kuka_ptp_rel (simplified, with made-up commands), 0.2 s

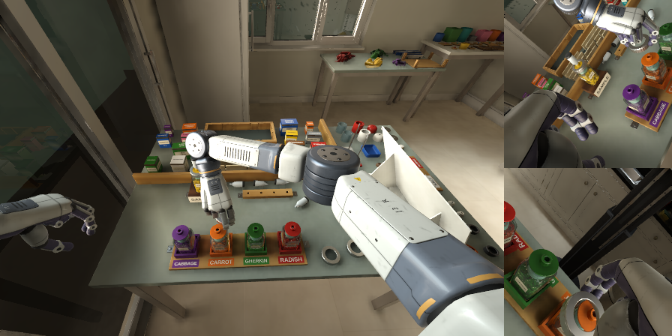R joints 76 -7 -90 56 105 -108 -130, 457 65 165, 0 0 -100, -96 -29 0, 51, tips 15 12 124, 24 78 126, 6 79 126, -10 43 56, -22 42 51. L joints 69 115 -72 141 97 -46 -4, 331 350 303, 0 0 -100, -87 50 0, 26, tips 15 -26 124, 23 -67 125, 6 -67 125, -10 -40 66, -21 -39 60. Torso joints 866. Base. Camera 130 -2 699, 70 -3 -72, -4 -100 0

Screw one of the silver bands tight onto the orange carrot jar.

R: PTP_REL {A1 -1.33, A2 -2.93, A3 -1.28, A4 0.30, A5 -1.81, A6 -0.16, A7 -1.66}
R: GRIP(35.8)
R: SET_thumb({thumb_x 1.4, thumb_y 11.6, thumb_z -5.0})
R: SET_index({index_x -0.8, index_y -6.7, index_z -1.7})
R: SET_middle({middle_x 0.0, middle_y -6.3, middle_z -2.8})
L: PTP_REL {A1 -0.02, A2 -0.09, A3 0.02, A4 -0.04, A5 -0.04, A6 -0.03, A7 0.06}
L: GRIP(25.9)
